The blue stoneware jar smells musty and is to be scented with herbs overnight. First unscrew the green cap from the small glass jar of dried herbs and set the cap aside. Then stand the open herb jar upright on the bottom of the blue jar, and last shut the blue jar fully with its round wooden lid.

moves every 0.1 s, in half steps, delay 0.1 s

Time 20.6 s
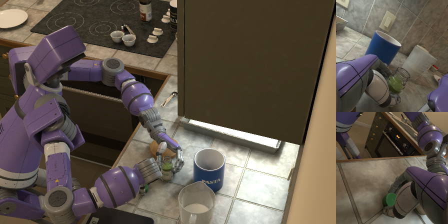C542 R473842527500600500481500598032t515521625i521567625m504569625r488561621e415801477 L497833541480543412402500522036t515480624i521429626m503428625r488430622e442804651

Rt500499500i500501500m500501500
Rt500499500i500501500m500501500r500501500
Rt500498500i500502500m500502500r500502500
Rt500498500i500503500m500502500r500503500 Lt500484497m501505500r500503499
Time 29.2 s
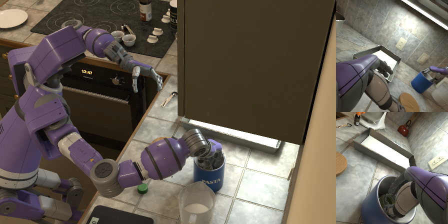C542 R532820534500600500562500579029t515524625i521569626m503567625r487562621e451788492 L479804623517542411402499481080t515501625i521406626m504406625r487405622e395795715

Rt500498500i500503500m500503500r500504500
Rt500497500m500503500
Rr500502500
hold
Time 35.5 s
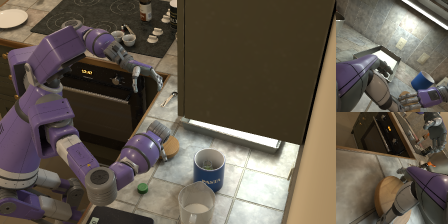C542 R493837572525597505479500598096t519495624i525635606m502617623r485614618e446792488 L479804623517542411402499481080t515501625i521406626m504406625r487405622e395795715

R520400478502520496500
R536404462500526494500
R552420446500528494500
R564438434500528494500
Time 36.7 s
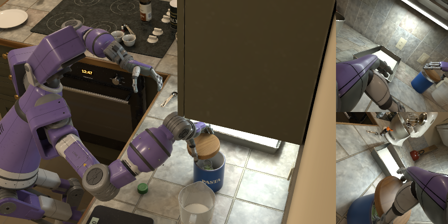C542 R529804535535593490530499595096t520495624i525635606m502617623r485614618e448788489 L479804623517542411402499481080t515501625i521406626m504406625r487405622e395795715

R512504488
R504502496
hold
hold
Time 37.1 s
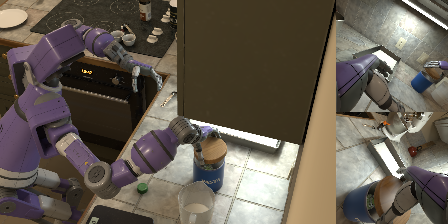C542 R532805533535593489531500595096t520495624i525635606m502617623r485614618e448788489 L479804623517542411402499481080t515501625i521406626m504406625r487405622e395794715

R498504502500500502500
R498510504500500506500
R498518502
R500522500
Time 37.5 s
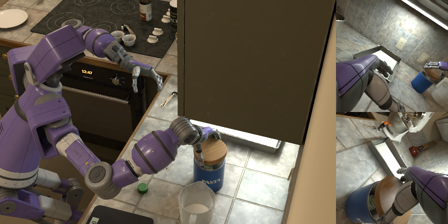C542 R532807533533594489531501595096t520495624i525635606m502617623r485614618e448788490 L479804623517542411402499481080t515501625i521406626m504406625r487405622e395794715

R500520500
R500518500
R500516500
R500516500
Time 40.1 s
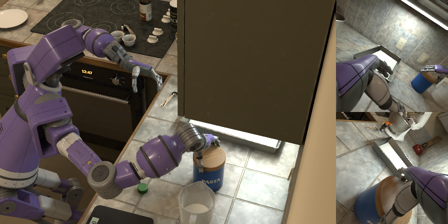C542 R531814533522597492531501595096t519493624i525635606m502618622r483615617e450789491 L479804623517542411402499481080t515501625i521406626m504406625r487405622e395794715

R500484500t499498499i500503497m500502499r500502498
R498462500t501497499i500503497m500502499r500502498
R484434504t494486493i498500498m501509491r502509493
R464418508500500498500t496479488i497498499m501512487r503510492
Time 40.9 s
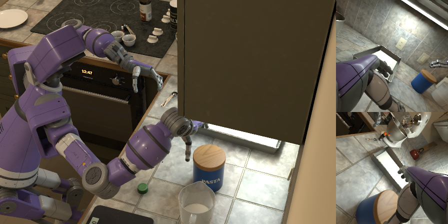C542 R514796536527596492531499595096t515467609i522633605m504631608r487629606e440787485 L479804623517542411402500481080t515501625i521406626m504406625r487405622e395794715

R418486516502498492500i500498501m500499500
R446492510504498496500t500499499
R474498504e484506492
Rr501500500
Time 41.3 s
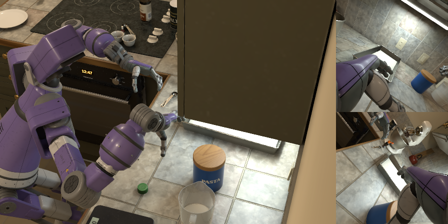C542 R499793538532594494530496595096t515464606i521630606m504630608r487631604e430788480 L479804623517542411402499481080t515501625i521406626m504406625r487405622e395794715

R500500500500500500500
hold
hold
hold
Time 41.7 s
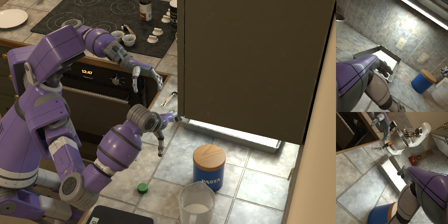C542 R499793538532594495530495595096t515464606i521630606m504630608r488631604e430788480 L479804623517542411402499481080t515501625i521406626m504406625r487405622e395794715

hold
hold
hold
hold
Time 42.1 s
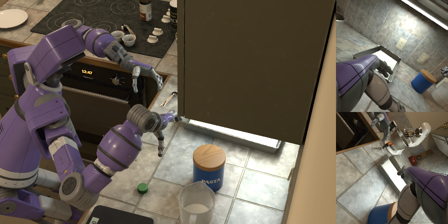C542 R499793538532595495530495595096t515464606i521630606m504630608r488631604e430788480 L479804623517542411402499481080t515501625i521406626m504406625r487405622e395794715

hold
hold
hold
hold
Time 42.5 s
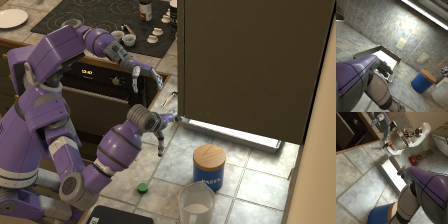C542 R499793538532595495530495595096t515464606i521630606m504630608r488631604e430788480 L479804623517542411402500481080t515501625i521406626m504406625r487405622e395794715

done
